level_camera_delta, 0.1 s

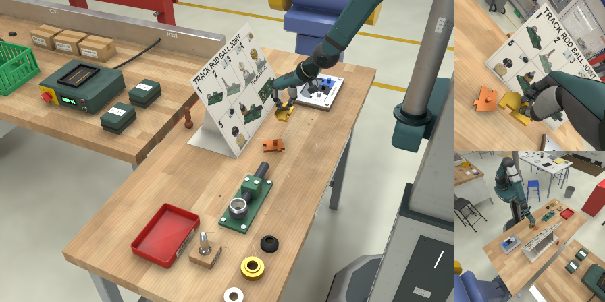R 149 829 1136, 2 100 7, -91 -1 42, 5, tips 15 34 124, 24 53 125, 7 56 126. Base. Camera 961, -3 67 74, 100 4 0

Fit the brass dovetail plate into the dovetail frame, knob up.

R500499500500500500495t498511496i499498499m499493497 B548500500
